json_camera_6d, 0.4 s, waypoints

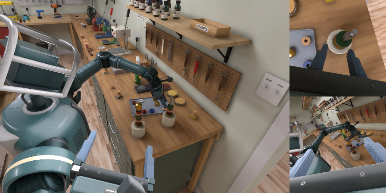R -49 101 351, 7 -53 85, 95 29 10, 110. L 122 39 1016, 43 75 50, -9 59 -80, 43. Base. Camera 778, 3 -81 -59
{"right": {"position": [-0.049, 0.101, 0.351], "rotation": [0.297, -0.799, -0.523, 0.952, 0.287, 0.102], "gripper": 0.110}, "left": {"position": [0.122, 0.039, 1.016], "rotation": [0.900, -0.300, -0.318, -0.088, 0.588, -0.804], "gripper": 0.043}, "base": [0.000, 0.000, 0.000]}

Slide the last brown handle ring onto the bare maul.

{"right": {"position": [-0.049, 0.101, 0.351], "rotation": [0.297, -0.799, -0.522, 0.952, 0.287, 0.102], "gripper": 0.110}, "left": {"position": [0.005, 0.018, 1.129], "rotation": [0.873, -0.482, -0.070, 0.255, 0.574, -0.778], "gripper": 0.043}, "base": [0.000, 0.000, 0.000]}
